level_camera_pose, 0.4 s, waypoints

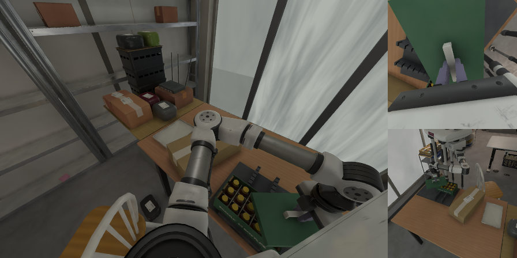R 349 491 133, 0 100 0, -2 0 -100, 15. Base. Head -21 41. Camera 668, 0 66 75, 100 0 0
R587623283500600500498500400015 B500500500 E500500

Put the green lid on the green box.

R568623291499600500455500411009 E501500
